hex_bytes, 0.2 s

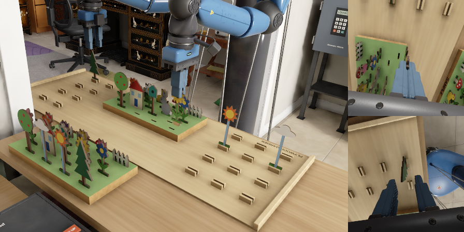R -274 363 1266, 0 100 0, 62 0 78, 33. L 31 360 854, 0 100 -1, -62 0 -78, 3. Base. Camera 516, 2 45 89, 100 -5 0

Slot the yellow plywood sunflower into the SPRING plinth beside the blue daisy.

800800800800800800A646646C383C800800800FF1800800800
